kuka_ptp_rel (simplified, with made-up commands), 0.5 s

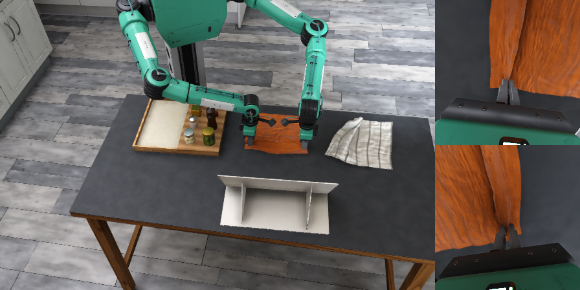R joints 76 2 -102 68 81 -74 10, 609 78 14, 1 -1 -100, 86 -51 1, 8. L joints 73 33 -91 64 81 -74 -87, 716 278 14, 0 0 -100, -87 50 0, 2. Torso joints 671. Base. Camera 1762 -395 1363, -65 18 -74, 33 94 -6

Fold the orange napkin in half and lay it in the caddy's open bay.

R: PTP_REL {A1 2.06, A2 0.52, A3 -0.07, A4 2.01, A5 1.54, A6 -0.81, A7 1.00}
R: GRIP(5.7)
L: PTP_REL {A1 2.05, A2 1.03, A3 -1.00, A4 2.09, A5 1.21, A6 -0.97, A7 0.92}
L: GRIP(2.6)
